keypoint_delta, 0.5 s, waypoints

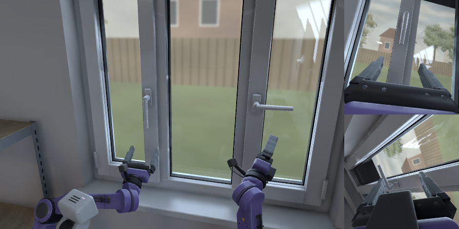R 326 420 869, 50 -40 77, -6 87 49, 94. L -116 488 994, 24 -50 83, 96 0 -28, 94. Camera 728, 0 32 95, 100 1 0

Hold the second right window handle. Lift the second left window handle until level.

R500477500501500500501500500 L500476501500501499500501499
